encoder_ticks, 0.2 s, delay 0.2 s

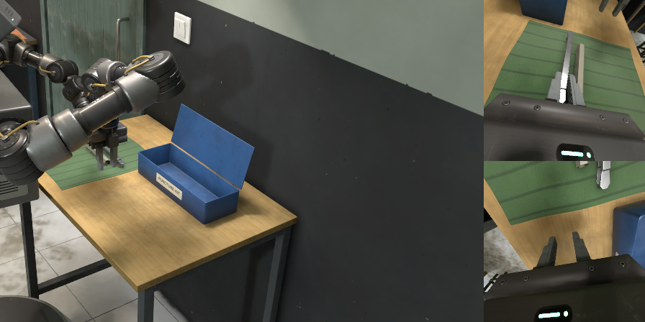R joints 117 10 -100 129 -69 17 117, 365 -66 72, 0 0 -100, 100 7 0, 31. L joints 85 62 -98 123 -29 17 -112, 441 164 32, 5 -84 -55, -100 -7 1, 13. Torso joints 573. Base. Camera -240 -1473 934, 55 69 -48, 81 -57 10
3376,2158,913,3519,1264,2243,3377,31,3012,2756,936,3447,1713,2237,777,13,573,0,0,2048

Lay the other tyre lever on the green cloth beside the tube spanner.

3376,2158,913,3519,1264,2243,3377,31,3001,2756,932,3447,1718,2231,767,29,573,0,0,2048
